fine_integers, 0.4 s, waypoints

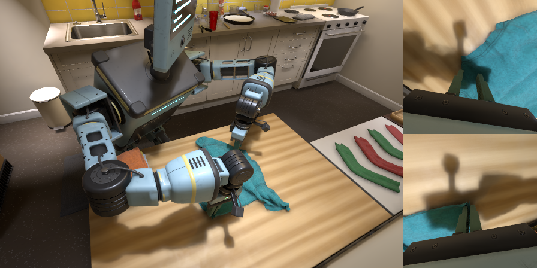R 548 -157 29, -11 -25 -96, -34 -90 27, 4. L 453 136 36, -1 0 -100, 22 -97 0, 30. Base. Camera 704 -424 648, -46 57 -68, 75 66 4
54836,-15746,2931,28224,-5252,-906,422,45328,13627,3622,-31197,-3515,150,3045,0,0,0

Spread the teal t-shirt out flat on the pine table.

54850,-15706,2949,28221,-5253,-905,643,45503,13406,1240,-31090,-4435,156,3045,1,0,-3
